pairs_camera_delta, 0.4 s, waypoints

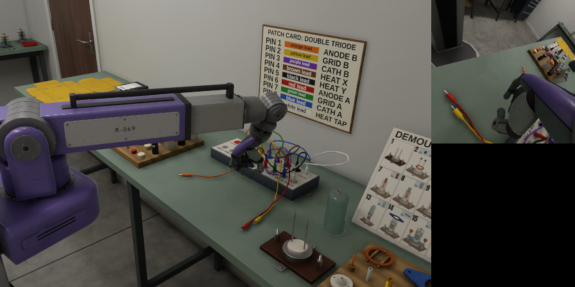R 101 96 1177, 25 91 33, -86 5 51, 8, tips 18 29 104, 18 67 105, 7 36 87, -8 31 78, -18 32 70. Base. Camera 708, 1 -90 -43

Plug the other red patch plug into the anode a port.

position x=+21 y=+60 z=-18 rotation rx=-2.4 ry=-9.2 rz=+12.2 grip=+1 thumb thumb_x=+0 thumb_y=+0 thumb_z=+0 index index_x=+0 index_y=-1 index_z=+0 middle middle_x=+0 middle_y=+0 middle_z=+0 ring ring_x=+0 ring_y=+0 ring_z=-1 little little_x=+0 little_y=+0 little_z=+0 | base forward=+0 left=+0 turn_left=+0.0
